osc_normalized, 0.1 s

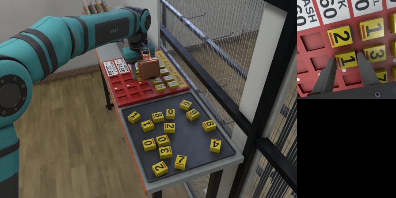R 387 713 34, 0 0 -100, 95 32 0, 38. Camera 449 -105 606, -3 76 -65, 100 1 -4

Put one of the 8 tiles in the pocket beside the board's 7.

[0.009, -0.031, 0.041, -0.001, 0.000, 0.065, 0.31]
